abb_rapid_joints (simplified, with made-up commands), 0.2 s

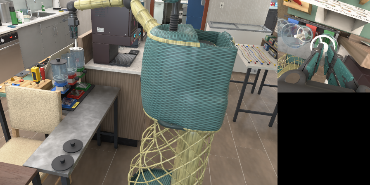R joints 134 49 25 65 -48 -79 0, 819 -648 479, 0 9 -100, -9 -99 -9, 13. Torso joints 729. Base. Camera 126 1157 952, 6 -88 -46, -99 -10 4
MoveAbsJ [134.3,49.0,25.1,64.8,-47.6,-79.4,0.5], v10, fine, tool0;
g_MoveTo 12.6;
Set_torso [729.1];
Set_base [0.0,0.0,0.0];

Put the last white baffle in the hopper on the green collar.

MoveAbsJ [133.8,49.4,25.3,63.6,-46.8,-79.9,-0.9], v50, fine, tool0;
g_MoveTo 0.0;
